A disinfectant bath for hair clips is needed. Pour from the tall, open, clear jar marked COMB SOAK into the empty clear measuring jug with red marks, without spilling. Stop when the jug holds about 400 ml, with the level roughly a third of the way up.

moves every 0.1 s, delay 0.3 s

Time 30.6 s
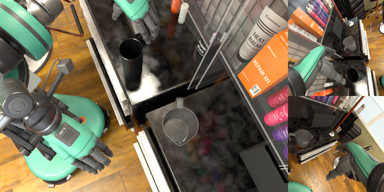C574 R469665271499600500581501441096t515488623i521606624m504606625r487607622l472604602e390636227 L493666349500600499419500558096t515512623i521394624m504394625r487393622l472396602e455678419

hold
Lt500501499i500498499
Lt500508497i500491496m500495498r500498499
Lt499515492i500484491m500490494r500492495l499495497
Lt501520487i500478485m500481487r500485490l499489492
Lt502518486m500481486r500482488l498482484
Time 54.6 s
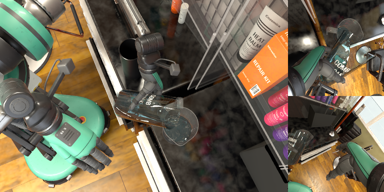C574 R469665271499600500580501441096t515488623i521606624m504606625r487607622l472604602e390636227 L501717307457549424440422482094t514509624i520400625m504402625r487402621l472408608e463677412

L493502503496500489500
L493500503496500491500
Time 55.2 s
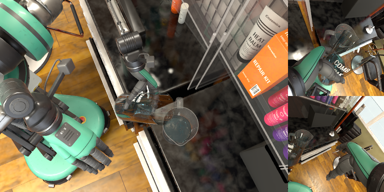C574 R469665271499600500580501441096t515488623i521606624m504606625r487607622l472604602e390636227 L499721308472551419420440490094t513509623i520400625m504402625r487402621l472408608e453689419

hold
hold
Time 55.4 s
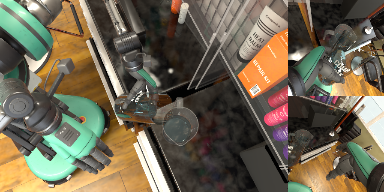C574 R469665271499600500580501441096t515488623i521606624m504606625r487607622l472604602e390636227 L498721308473551418419442490094t513509623i520400625m504402625r487402621l472408608e451690420

hold
hold
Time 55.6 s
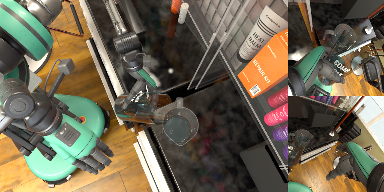C574 R469665271499600500580501441096t515488623i521606624m504606625r487607622l472604602e390636227 L498721308473551418419442490094t513509623i520400625m504402625r487402621l472408608e451691420

hold
hold
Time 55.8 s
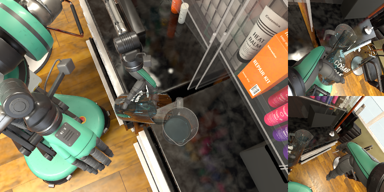C574 R469665271499600500580501441096t515488623i521606624m504606625r487607622l472604602e390636227 L498721308473551418419442490094t513509623i520400625m504402625r487402621l472408608e451691420

hold
hold
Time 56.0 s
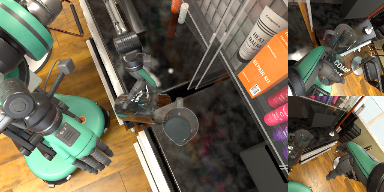C574 R469665271499600500580501441096t515488623i521606624m504606625r487607622l472604602e390636227 L498721308473551418419442490094t513509623i520400625m504402625r487402621l472408608e451691420

hold
hold
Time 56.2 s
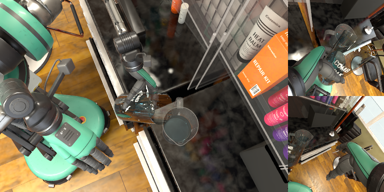C574 R469665271499600500580501441096t515488623i521606624m504606625r487607622l472604602e390636227 L498721308473551418419442490094t513509623i520400625m504402625r487402621l472408608e451691420

hold
hold
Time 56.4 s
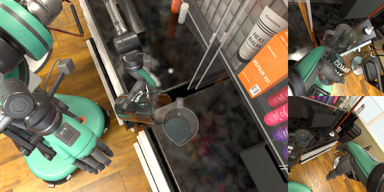C574 R469665271499600500580501441096t515488623i521606624m504606625r487607622l472604602e390636227 L498721308473551418419442490094t513509623i520400625m504402625r487402621l472408608e451691420

hold
hold
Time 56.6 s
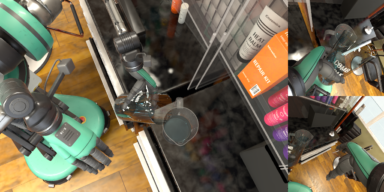C574 R469665271499600500580501441096t515488623i521606624m504606625r487607622l472604602e390636227 L498721308473551418419442490094t513509623i520400625m504402625r487402621l472408608e451691420

hold
hold
